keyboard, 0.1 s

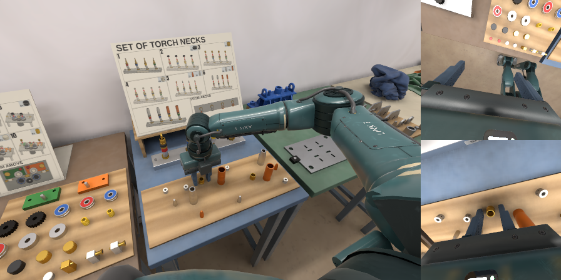R -28 491 372, 0 100 0, 92 0 38, 34. L -448 248 28, 0 100 0, 91 0 41, 110. Base. Head -24 41. Camera 1315, 0 65 76, 100 0 0

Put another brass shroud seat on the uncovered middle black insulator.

R> x23
